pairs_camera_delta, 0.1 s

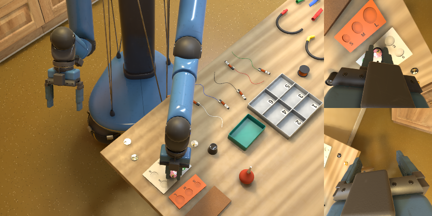R -326 -10 1441, -4 95 31, -98 -11 19, 94. L 38 221 1434, -4 71 70, -99 -11 5, 25. Camera 2156, 2 -53 -85

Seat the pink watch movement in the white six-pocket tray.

R: position x=+0 y=+0 z=+0 | L: position x=-1 y=+3 z=+1 grip=-5
